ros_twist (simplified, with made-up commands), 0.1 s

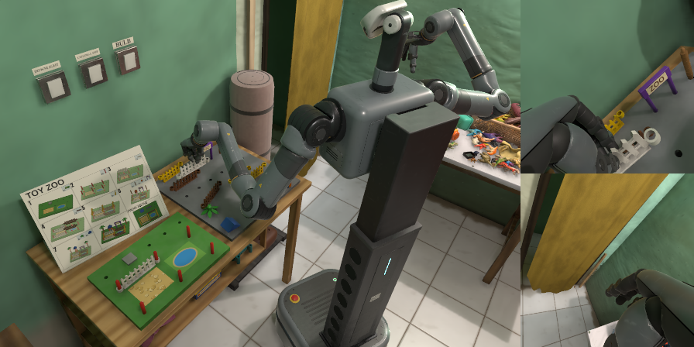R 360 -451 485, 0 -1 -100, 92 -39 0, 96, tips 17 -13 122, 29 106 123, 6 107 125, -18 107 121. L 522 422 173, 0 0 -100, -96 -28 0, 0, tips 17 -38 123, 24 -54 125, 6 -53 124, -13 -42 57. Base. Camera -659 782 1107, 67 -38 -64, -47 -88 3

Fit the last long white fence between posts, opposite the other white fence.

right_twist: {linear: {x: 0.000, y: 0.000, z: 0.000}, angular: {x: 0.00, y: 0.00, z: 0.00}}
right_gripper: {position: 0.096}
right_thumb: {thumb_x: 0.000, thumb_y: 0.000, thumb_z: 0.000}
right_index: {index_x: 0.000, index_y: 0.000, index_z: 0.000}
right_middle: {middle_x: 0.000, middle_y: 0.000, middle_z: 0.000}
right_ring: {ring_x: 0.000, ring_y: 0.000, ring_z: 0.000}
left_twist: {linear: {x: -0.199, y: 0.123, z: 0.000}, angular: {x: 0.00, y: 0.00, z: 0.00}}
left_gripper: {position: 0.001}
left_thumb: {thumb_x: 0.000, thumb_y: 0.000, thumb_z: 0.000}
left_index: {index_x: 0.000, index_y: 0.000, index_z: 0.000}
left_middle: {middle_x: 0.000, middle_y: 0.000, middle_z: 0.000}
left_ring: {ring_x: 0.000, ring_y: 0.000, ring_z: 0.000}
cmd_vel: {linear: {x: 0.000, y: 0.000}, angular: {z: 0.00}}
